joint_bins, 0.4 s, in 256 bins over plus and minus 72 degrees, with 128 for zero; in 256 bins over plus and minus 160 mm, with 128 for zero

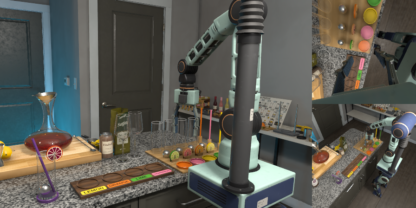R joints -6 -4 -10 131 -1 53 60, 337 -25 1098, 0 0 -100, -90 -44 0, 82. Torso joints 424. Base. Camera -521 728 1397, 81 -56 -16, -57 -82 2

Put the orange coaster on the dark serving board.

130 145 128 139 133 100 163 151 128 128 128 128
